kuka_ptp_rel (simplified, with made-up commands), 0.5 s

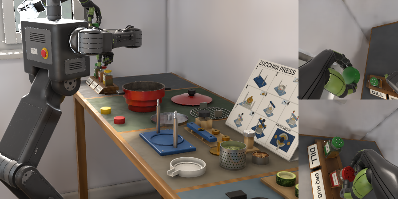R joints 86 -11 -93 80 -129 75 -106, 456 212 102, 0 0 -100, 92 38 0, 20, tips 16 22 107, 17 70 107, 7 44 64, -10 42 57, -22 42 52. L joints 118 61 -88 107 79 -93 57, 485 309 332, 0 0 -100, -97 -25 0, 39, tips 15 -19 124, 24 -73 126, 6 -72 125, -10 -43 56, -22 -42 51. Torso joints 435. Base. Camera -1132 -1718 611, 68 68 -27, 70 -71 -1

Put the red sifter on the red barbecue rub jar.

R: PTP_REL {A1 0.04, A2 -0.01, A3 -0.06, A4 -0.06, A5 0.06, A6 -0.07, A7 -0.01}
R: GRIP(21.5)
R: SET_thumb({thumb_x -0.4, thumb_y -5.0, thumb_z 0.8})
R: SET_index({index_x -0.7, index_y 6.7, index_z 1.4})
L: PTP_REL {A1 0.00, A2 -0.02, A3 0.00, A4 -0.08, A5 0.01, A6 0.00, A7 -0.06}
L: GRIP(24.0)
